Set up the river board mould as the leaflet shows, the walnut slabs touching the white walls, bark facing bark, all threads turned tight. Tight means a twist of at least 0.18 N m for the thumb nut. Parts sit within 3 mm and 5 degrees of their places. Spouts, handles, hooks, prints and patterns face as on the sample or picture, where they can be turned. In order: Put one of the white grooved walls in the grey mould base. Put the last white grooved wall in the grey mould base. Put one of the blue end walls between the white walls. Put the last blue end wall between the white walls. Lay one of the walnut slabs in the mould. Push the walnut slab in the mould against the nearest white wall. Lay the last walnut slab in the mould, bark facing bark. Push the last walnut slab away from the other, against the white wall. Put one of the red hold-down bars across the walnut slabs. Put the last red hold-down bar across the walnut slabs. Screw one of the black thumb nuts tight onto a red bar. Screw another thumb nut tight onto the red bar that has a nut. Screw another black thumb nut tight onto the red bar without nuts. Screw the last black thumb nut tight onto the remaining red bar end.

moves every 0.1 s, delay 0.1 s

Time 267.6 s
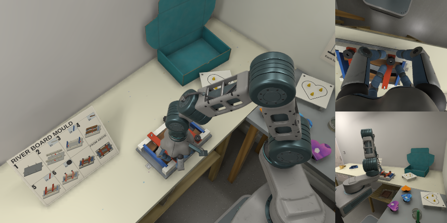C556 R510745366499600500404499472042t500469658i531500658m500530657r469500658e561629357

R500500500500448500500
R500500500500447501500
R500500500500447500500t500506500i493500500m500494500r507500500
R500500500500447500500t500512500i487500500m500488500r513500500
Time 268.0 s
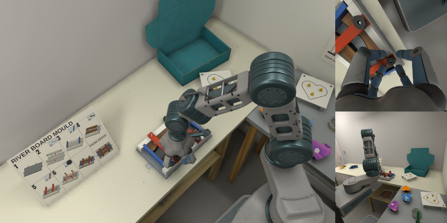C556 R511745366500600500452500412042t500469658i531500658m500530657r469500658e561630357

R500500500500451500500t500512500i488500500m500488500
R500500500500469500500t500505498i491500497m500492497r509500497
R500500500500488500500t500511494i483500491m500483491r518500491
Rt500517490i474500484m500474484r527500483
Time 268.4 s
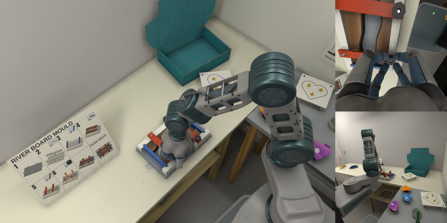C556 R510745366500600500512500401022t500479658i521500658m500520658r479500658e561630357

Rt500512494i481500489m500482490r520500489
Ri482500490
hold
R500498500
R500497500
